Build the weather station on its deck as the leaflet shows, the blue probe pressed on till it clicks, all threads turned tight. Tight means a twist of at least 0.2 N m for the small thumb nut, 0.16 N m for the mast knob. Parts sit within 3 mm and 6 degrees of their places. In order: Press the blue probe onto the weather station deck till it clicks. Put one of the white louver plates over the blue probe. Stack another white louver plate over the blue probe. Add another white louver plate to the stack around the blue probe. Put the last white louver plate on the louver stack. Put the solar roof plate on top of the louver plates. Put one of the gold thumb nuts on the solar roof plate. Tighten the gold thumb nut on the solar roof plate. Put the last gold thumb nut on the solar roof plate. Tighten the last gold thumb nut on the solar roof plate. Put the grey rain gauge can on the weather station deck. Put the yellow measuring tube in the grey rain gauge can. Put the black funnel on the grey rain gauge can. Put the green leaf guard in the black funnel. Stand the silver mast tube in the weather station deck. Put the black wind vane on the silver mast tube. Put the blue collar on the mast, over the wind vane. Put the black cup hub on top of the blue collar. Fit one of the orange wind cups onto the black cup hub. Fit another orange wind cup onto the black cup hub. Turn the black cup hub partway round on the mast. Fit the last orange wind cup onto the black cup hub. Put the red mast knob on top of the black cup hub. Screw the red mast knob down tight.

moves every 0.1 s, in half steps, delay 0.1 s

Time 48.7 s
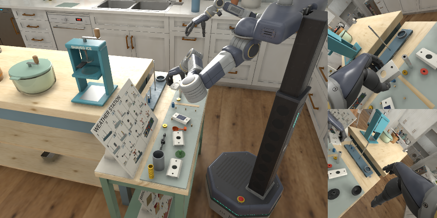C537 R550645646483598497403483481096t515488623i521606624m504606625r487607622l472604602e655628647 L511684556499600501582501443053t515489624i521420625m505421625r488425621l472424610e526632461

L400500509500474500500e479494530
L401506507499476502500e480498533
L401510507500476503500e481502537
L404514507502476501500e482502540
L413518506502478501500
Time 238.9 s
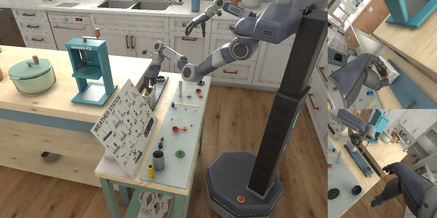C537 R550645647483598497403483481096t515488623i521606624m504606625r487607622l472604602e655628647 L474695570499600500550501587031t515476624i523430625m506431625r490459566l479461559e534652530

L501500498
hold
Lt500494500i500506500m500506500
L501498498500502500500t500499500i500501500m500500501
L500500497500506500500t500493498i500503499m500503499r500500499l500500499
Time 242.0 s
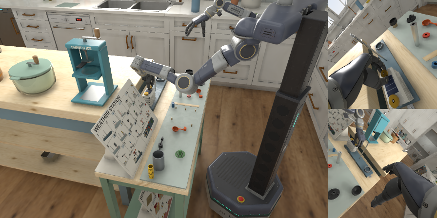C537 R550645646483599497403483481096t515488623i521606624m504606625r487607622l472604602e655628647 L474695569500600500476500403021t517471624i524435625m506435625r490457556l478458551e524650497

L506500500500398500500
L506500500502398501500m500499500
L504500501502396501500
L504500501500396500500t500501500m500499500r500501502l500501501
L502500501500396500500
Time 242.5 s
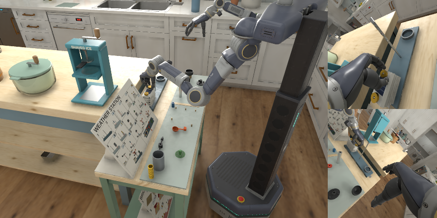C537 R550645646483599497403483481096t515488623i521606624m504606625r487607622l472604602e655628647 L474695569500600500562500422026t517473624i524432625m506432625r490457556l478458551e538664491

L501500498500392500500t499502500i500499500r500501504l500500503e500506552
L501500498498390499500l501501503
L501500498497392500500r500501507l501502506
L501500498497392500500t499501500r500501505l500501503
L501500498497390500500r500501504l500500503e467454596
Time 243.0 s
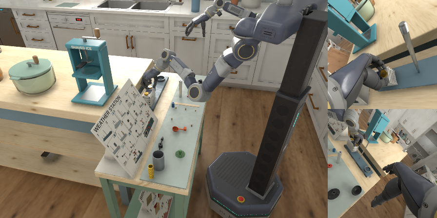C537 R550645646483599497403483481096t515488623i521606624m504606625r487607622l472604602e655628648 L474695570500600501599500510029t516475624i524431625m506431625r490459561l478460555e539665505

L503500500498390499500
L503500500498394499500i500499501m501499501r500500501
L506500500498428499500l501500501
L507500498498472499500
L504500495
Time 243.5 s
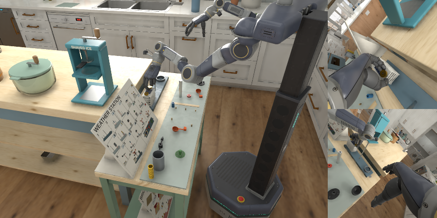C537 R550645647483599497403483481096t515488623i521606624m504606625r487607622l472604602e655628647 L474695570499600500552501585030t515476624i524430626m507430625r490460565l478460558e533652529

L501500496500500500500l500501501
hold
L501500498t500498501i500504500m500503500r500500501
Lt500490501i500506500m500505500
Li500506500m500506500
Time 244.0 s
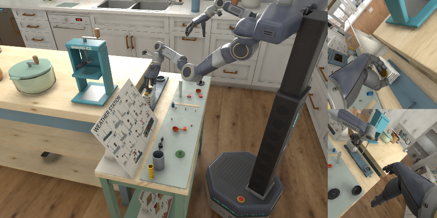C537 R550645646483598497403483481096t515488623i521606624m504606625r487607622l472604602e655628647 L474695570499600499550501586029t515475624i524431626m507431626r490460566l478461559e533652529

L501500498501502498500t500494500i500507500m500506500
L501500498501504498500t500495498i499504499m500502499
L501502498500510500500t501484495i499509497m499507497r500500498l501500499
L503502500500520500500t503474490i498513495m499511495r500500497l501500497
L501500498500548500500t503470487i498515494m499513494
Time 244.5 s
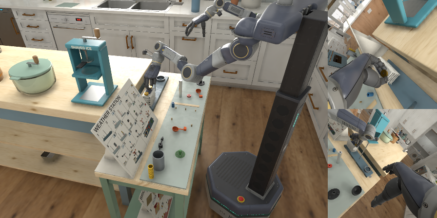C537 R550645646483598497403483481096t515488623i521606624m504606625r487607622l472604602e655628647 L474695570499600499553501585018t515469625i524436626m507436625r490460566l479461559e533652529

L501500498501582498500t503470487i497517494m499514494r500500497l501500497e512544425
L501500498501598498500r500500497
L501500498500602500500l501499498
L501500498500604500500m500513494r500500497l500500498e525532416
L501500498501604498500
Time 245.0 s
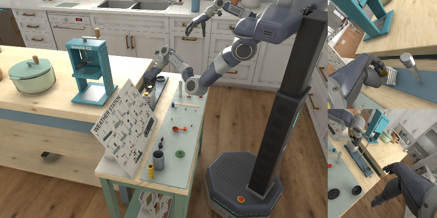C537 R550645646483598497403483481096t515488623i521606624m504606625r487607622l472604602e655628647 L474695569500600499596501529016t516467624i523435626m505437625r490460561l479461555e538663510

L500500500501602498500i498518494r500499497l500500498
L502500501502598501500e503502444
L502500501502568501500
L502498501502528501500t500471487r500499498l500499499
L502498501500506500500
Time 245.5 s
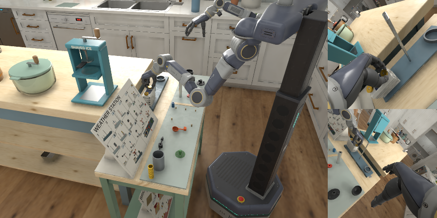C537 R550645646483599497403483481096t515488623i521606624m504606625r487607622l472604602e654628647 L474695569500600500584500447015t519467624i524436625m505439625r490459558l479460552e541666494

hold
Lt497471488m501511495r499499499l500499499
L503498503500514500500
L503498503500532500500
L503498503500540500500
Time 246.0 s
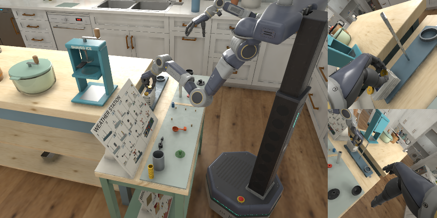C537 R550645646483599497403483481096t515488623i521606624m504606625r487607622l472604602e655628648 L474695569500600500581500441015t518467624i524437625m505438625r490458556l478459551e541666493

L503498503500540500500t496471488r500499500
L503498503500528500500
hold
hold
L503498503499520502500
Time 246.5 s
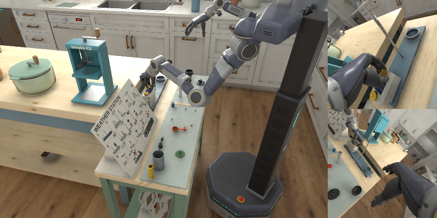C537 R550645646483599497403483481096t515488623i521606624m504606625r487607622l472604602e655628648 L474695569500600500562500422015t518468624i524437625m505439625r490457556l478459551e538664491

L503498503499536502500t495471487i497515495
L503498503500542500500
L503498503500540500500
L503498503500526500500
hold
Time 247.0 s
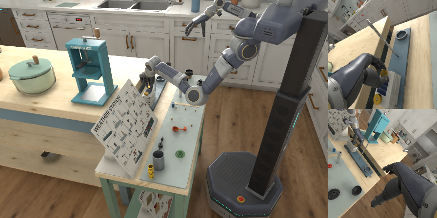C537 R550645646483599497403483481096t515488623i521606624m504606625r487607622l472604602e655628648 L474695569500600500538500408015t517468624i524437626m505439625r490457556l478459551e535661490

Lt494471487i498516494
hold
L505498504500504500500
L505498504500518500500
L503498503498534499500
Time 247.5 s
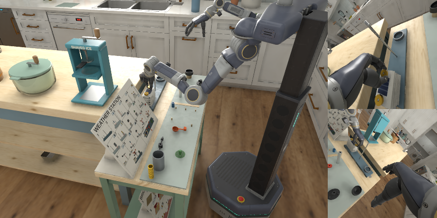C537 R550645646483599497403483481096t515488623i521606624m504606625r487607622l472604602e655628648 L474695569500600500534500406015t516468624i525437625m505439625r490457556l478459551e534660490

L503498503498542499500
L505498504500542500500e471472512
L505498504500526500500
L505498504500510500500
L506498502500504500500
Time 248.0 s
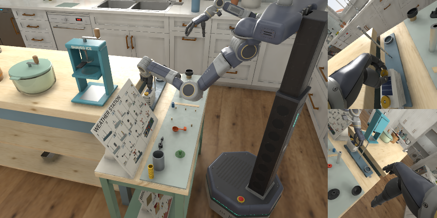C537 R550645646483599497403483481096t515488623i521606624m504606625r487607622l472604602e655628648 L474695569500600500505500400015t516468624i525437625m505439625r490457556l478459551e529655492

hold
L505498504500504500500t494471487m501510495
L505498504500520500500
L506500502498536499500
L506500502498542499500
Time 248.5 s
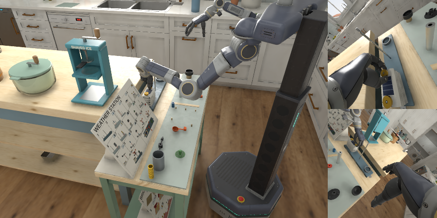C537 R550645646483599497403483481096t515488623i521606624m504606625r487607622l472604602e655628648 L473695569500600500496500400015t516468624i525437625m506439625r490457556l478459551e528654492

L507500504498542499500
L507498504500528500500
hold
Li496517494m501509496
hold
Lt495478492i497513496m500507497
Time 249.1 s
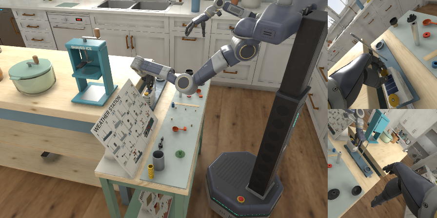C537 R550645646483599497403483481096t515488623i521606624m504606625r487607622l472604602e655628648 L473695569500600500474500403015t516468624i525436625m506439625r490457556l478459551e523649497

Lt498492498i499505499m500503499
L509500502498500499500t500501500i501500500m500499500
L509500502498492499500t500502500i501498500m500498500
L507500501498478499500t499502500i500497500m500496500
L506500500498452499500t500502500i500495500m500496500
L504500498500428500500t500505499i499496500m500493500r500502503l500500503e540540466
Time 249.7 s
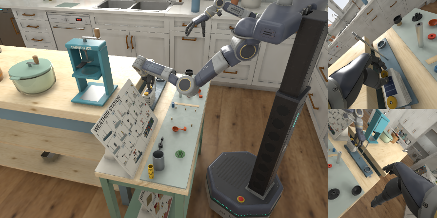C537 R550645646483599497403483481096t515488623i521606624m504606625r487607622l472604602e655628648 L474695570500600500486500401023t515473625i525434626m506436625r490457556l478459551e525651496

L504500498500418500500m500496500r500501503l500501503
L504500498500416500500t500504499r500502507l501502506
L503500500500416500500t500501500i499500500m501499500r500500504l500501503
L503498500502420501500r500500504l500500502
L503498500502450501500t500499501r500500502l500500502
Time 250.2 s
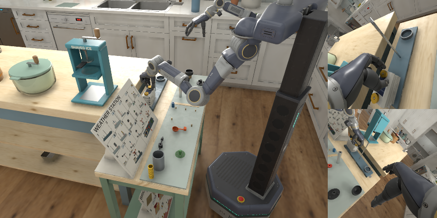C537 R550645646483599497403483481096t515488623i521606624m504606625r487607622l472604602e655628647 L474695569500600500559500419032t515477624i524431626m506431625r490459562l478460556e536662490

L501498498500482500500r500500502
Lt500499500r500500502
Ll501500501
Lr500501501l501500501
hold
Lt500492500i500506500m500508501
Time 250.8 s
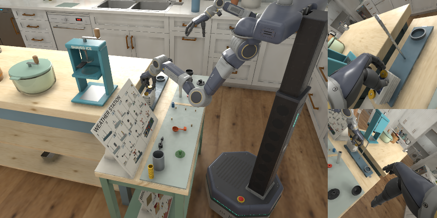C537 R550645646483599497403483481096t515488623i521606624m504606625r487607622l472604602e655628647 L474695569500600500570500429030t515476624i524431626m507430625r490459566l479460559e539664491

Lt500490500m500510501
L501498498500502500500t500496500i500506500m500505500
Li500502500
L501500498500508500500t501489496i499506498m499507496r500500499l500500499
L501500498500522500500t502477492i498510496m499512495r500500497l500500497
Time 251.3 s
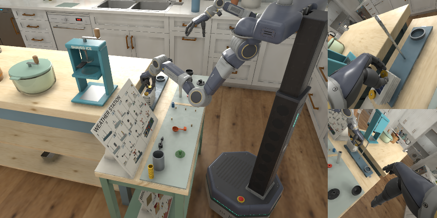C537 R550645646483599497403483481096t515488623i521606624m504606625r487607622l472604602e655628647 L474695569500600500570500428021t515471625i524436626m507435626r490460566l479460559e539664491

L501500498500532500500t503471488i498513495m499515493
L501498498500538500500t502476491i498511496m500513495r500500497
L501498498500538500500t500482494i499508498m500510496r500500497l501499498
L503498500502536501500t498482494l501499498e478480494
L503498500502526501500r500500497l501499498
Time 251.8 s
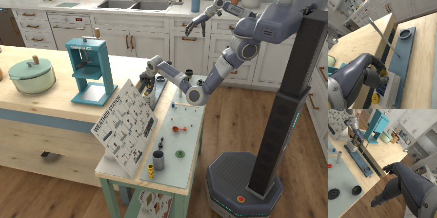C537 R550645646483599497403483481096t515488623i521606624m504606625r487607622l472604602e655628647 L474695569500600500547500412016t519469624i523438625m506437625r490460562l479460556e536661490

L501498498500512500500t496480493i499508497l500500498
Lt496478491i499510496m500511495r500499497l500500498
Lt496475490i498511496m500512495l500500498
Lt496474490i498512496r500499498l500499498
Lt497487496i499506499m500507498r500500499l500499500
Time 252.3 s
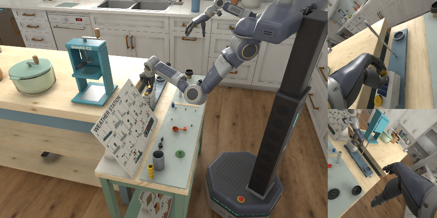C537 R550645646483599497403483481096t515488623i521606624m504606625r487607622l472604602e655628647 L474695569500600500536500407015t519468624i524439625m506438625r490459558l479459552e534659489

L501498498500498500500t500501500i501500500m499500500r500501501l500500501
L501498498500494500500t500502500i500498500m500499500
L503498500500486500500t500503500i500497500m500497500
L503498500500472500500t499503500i500496500m500496500
L504500498500456500500t500503500i500496500m500496500
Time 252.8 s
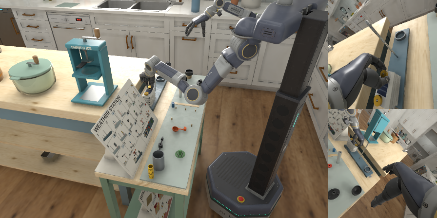C537 R550645646483599497403483481096t515488623i521606624m504606625r487607622l472604602e655628647 L474695569500600500541500409020t520471624i524436625m506436625r490460558l478459553e534660489

L503498500500446500500t499502500i500497500r500500502l500500501
L503498500500444500500t498502500i500498500m500498500l501502502
L501500498502456501500l501502503
Lt497502500i500499500r500500502l501502503
L501498498499496502500i500499500l500500502
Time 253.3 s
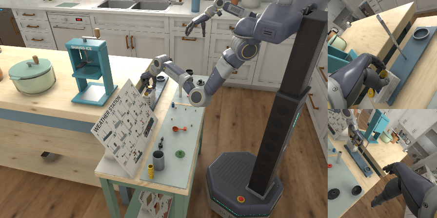C537 R550645646483598497403483481096t515488623i521606624m504606625r487607622l472604602e655628647 L474695569500600500576500435028t518474624i524432625m506431625r490460560l479461555e540665492

L501498498r500500502l500500502
L501498498500500500500r500500502
Lt499493500i500505500m500505500r500500504l500500503
Lt499490500
L503498500500502500500t499494500i500505500m500505500
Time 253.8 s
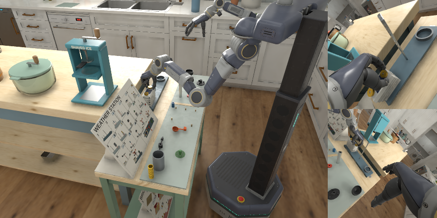C537 R550645646483599497403483481096t515488623i521606624m504606625r487607622l472604602e655628647 L474695569499600500578500437027t516474624i524432625m506432625r490460564l479461558e540665492

Lt500502500i500505500m500505500
L501500498500510500500t501494498i499503499m500504498
L501500498500522500500t502478493i498509497m500510496r500499498l500499498
L503500497500530500500t504465485i497515494m499515492r500500497l501500497
L501498498500538500500t504463482i497517493m499517492l501499497
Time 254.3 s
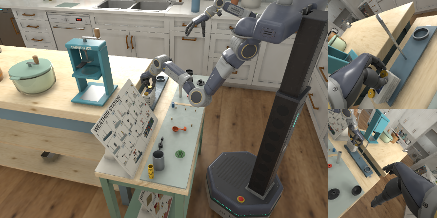C537 R550645646483599497403483481096t515488623i521606624m504606625r487607622l472604602e655628647 L474695569500600500572500431018t516470624i524437625m506437625r490460565l478461559e539664491

L500498500500540500500t503467485i498517494m500516493r500500497l501499497
L502498501500536500500t500476490i499513495m501512495r500500497e478482492
L502498501500524500500t499472488i498515495m501512494l500500498
L504498501500512500500t497468486i497516494m500514494r500500497l500500498
Lt497465483i496518493m500515493l500500498
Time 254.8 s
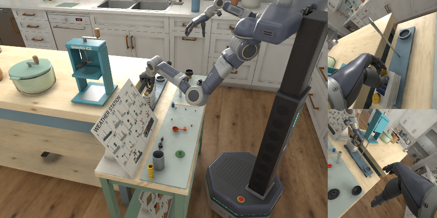C537 R550645646483599497403483481096t515488623i521606624m504606625r487607622l472604602e655628647 L474695569500600499547500412015t520468624i524437625m505439624r491460561l479460555e535661489

Lr500499497l500499498
Lt496466483l500499498
L503498503500510500500r499499498
L503498503500526500500
L503498503500538500500t495466484r499499499l500499499
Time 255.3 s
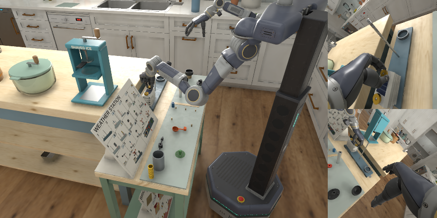C537 R550645646483599497403483481096t515488623i521606624m504606625r487607622l472604602e655628647 L474695569500600499543500410014t520467624i523437625m504439624r490459557l479459552e535660489

L504498501501542498500
L504498501500534500500t492466483r500498499
hold
L500498500500504500500
Lt490466483i499517493
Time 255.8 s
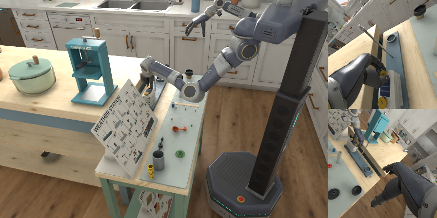C537 R550645646483598497403483481096t515488623i521606624m504606625r487607622l472604602e655628648 L474695569500600500516500401013t521467624i522438625m505439624r490457556l478458551e530656490

hold
Lt494482493i500509497m501508496
Lt501500500i499500500m500501500
Lt500501500i499498500m500499500
L501498498t500502500i499497500m500497500
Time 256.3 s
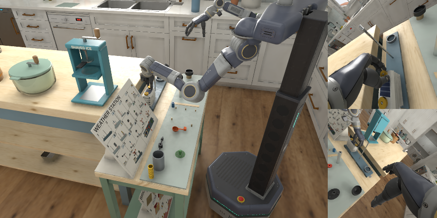C537 R550645646483598497403483481096t515488623i521606624m504606625r487607622l472604602e655628647 L474695570500600500516500401016t523469624i523438625m505438625r490457556l478458551e530656490

L502480491t499503500i499496500m500496500
L503452481500496500500t497508500i500492500m500492500r500501502l500501501
L506430466500492500500t495517500i501483500m500483500r500504503l501503503e494486474
L509422447500488500500t495522500i501478500m501478500r500501505l500501504e499488462
L512432425500482500500t496516500i501485500m501484500r500501504l500501503e512498455
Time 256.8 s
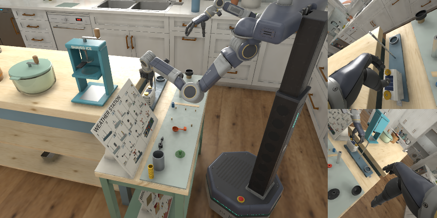C537 R550645646483599497403483481096t515488623i521606624m504606625r487607622l472604602e655628648 L475684564500600500520500402043t519482624i523423625m505424625r490460558l478460553e530655487

L512456410500478500500t497509500i501493500r500499505l501501506e529512451
L514482401501476498500e543522450
L512504397500476497500r500500503
L514514395498476499500r500500502l500500501
L514516395500474500500
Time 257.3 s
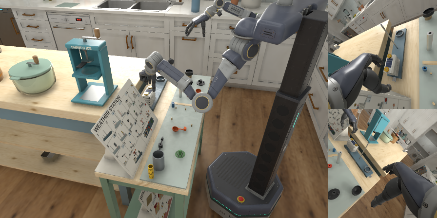C537 R550645646483599497403483481096t515488623i521606624m504606625r487607622l472604602e655628648 L478677539500600500540500409067t515495624i524412625m506412625r490459564l479461559e539659473

L515516397500474500500r500501501
L514516395498476499500r500501501
L514516395498476499500
L514514395500476500500
L514514395499476502500e545526521
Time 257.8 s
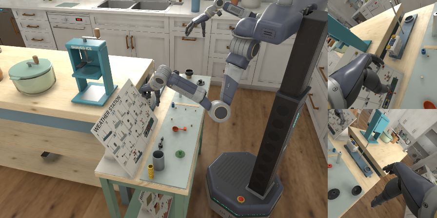C537 R550645646483599497403483481096t515488623i521606624m504606625r487607622l472604602e655628648 L481682510500600501561501421067t515495624i524412625m506412625r490460566l479461559e557667468

L514516395497476500500e534528540
L515518397493478502500e526526543
L515516397489480506500e520522541
L517516398485482508500e516518540
L515516400484482510500e510512538
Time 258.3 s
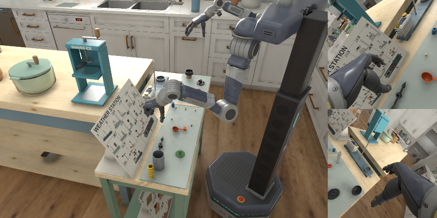C537 R550645646483599497403483481096t515488623i521606624m504606625r487607622l472604602e654628648 L484686481496600495577500436067t515495624i524412625m506412625r490460566l479461559e567674477

L514516398484482510500e509508526
L515516397484482510500e507506517
L515516397484482510500e504506514
L515516400484482510500e500504513
L512514413487484509500e499500507
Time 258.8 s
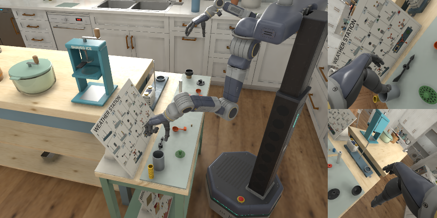C537 R550645646483599497403483481096t515488623i521606624m504606625r487607622l472604602e654628647 L488691453489597480586499450067t515495624i524412625m506412625r490460566l479461559e570677483

L511512433489488506500
L508506457492492503500
L504500480
hold
hold
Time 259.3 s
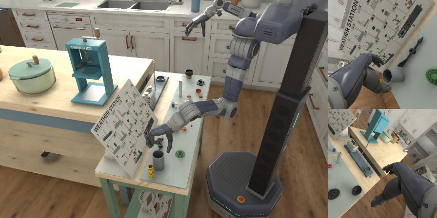C537 R550645646483599497403483481096t515488623i521606624m504606625r487607622l472604602e654628647 L489693439487595472590500457067t515495624i524412625m506412625r490460566l479461559e570677484

hold
hold
hold
L500500500
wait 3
L500518494
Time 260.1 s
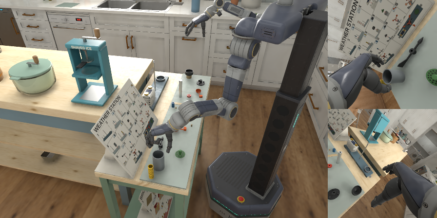C537 R550645646483599497403483481096t515488623i521606624m504606625r487607622l472604602e654628647 L489693440487595472590500457067t515495624i524412625m506412625r490460566l479461559e570677484

L498536487
L497544485502500501500
L498538487e496502510
L498522493e494502510
L501506498
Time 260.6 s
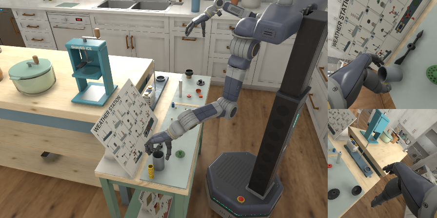C537 R550645646483599497403483481096t515488623i521606624m504606625r487607622l472604602e654628647 L488702437487595473590500457067t515495624i524412625m506412625r490460566l479461559e570677485

hold
L503498500
Lt500495500i500505500m501504500
Lt500488500i500512500m501512500
Lt500494500i500503500m500502500
Li500502500m500502500
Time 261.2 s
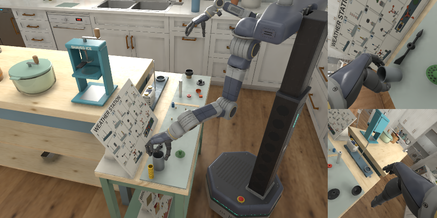C537 R550645646483599497403483481096t515488623i521606624m504606625r487607622l472604602e654628647 L488703437487595473590500457052t515487624i524420625m507420625r490460566l479461559e569677486

Li500501500m500501500
Lt500492500i499506500m500506500r500500499l500500499
Lt501484498i499509499m500509499r500500497l501500497
Lt500499500i500501500m500500501r500500501l500500501
Lt500493499i500504500m500503499r500499500l500500501
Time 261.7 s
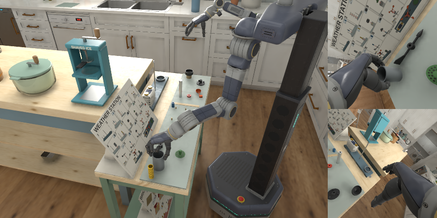C537 R550645646483599497403483481096t515488623i521606624m504606625r487607622l472604602e654628647 L488703437487595473590500457048t515485624i523422625m506422625r490460564l479461558e569677486

Lt500485498i500507499m500507498r500499498l500499499
Lt501479497i499510499m500510498r500500497
Lr500500497l501499497
Lt502479496i499511499m499510498r500500497l501499498
Ll501499498
Lr500500497l500500498
